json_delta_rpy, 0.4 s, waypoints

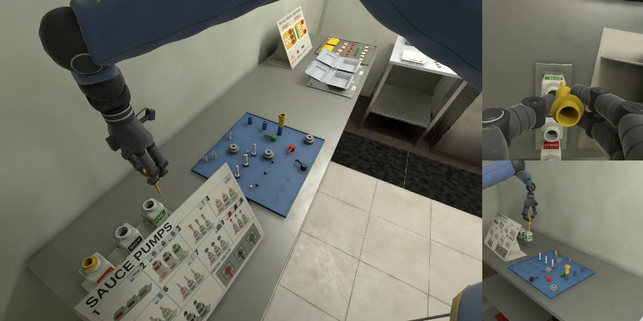R 896 -46 247, -7 0 -100, -100 -1 7, 13, tips 0 -18 176, 15 18 178, -15 18 178. Base. Camera 479 161 729, 35 -58 -74, -85 -52 1

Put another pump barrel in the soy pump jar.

{"arm": {"position": {"x": 13.8, "y": 132.3, "z": -5.1}, "rotation": {"roll": 0.2, "pitch": 0.5, "yaw": 0.0}, "grip": 0.01, "thumb": {"thumb_x": 0.0, "thumb_y": 8.3, "thumb_z": -3.5}, "index": {"index_x": 0.0, "index_y": -7.9, "index_z": -2.9}, "middle": {"middle_x": 0.0, "middle_y": -5.9, "middle_z": -1.9}}, "base": {"forward": 0.0, "left": -0.1, "turn_left": 0.0}}
